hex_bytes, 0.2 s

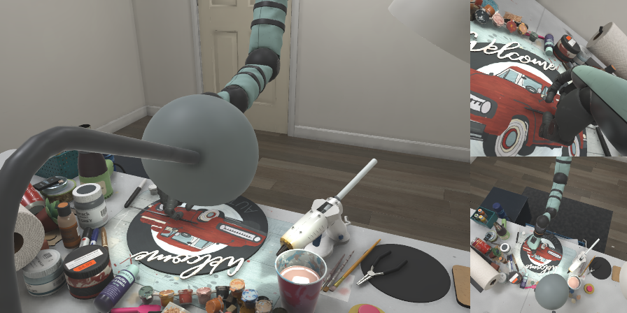R -127 478 715, 0 100 0, -65 0 -76, 6, tips 16 31 109, 22 62 110, 5 43 74, -11 40 66, -27 38 60. Base. Camera 503, -1 43 90, 100 3 0

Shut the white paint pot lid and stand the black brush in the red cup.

80C8018A1800800800ED7800800800800800800800800800800800800800800800800800800
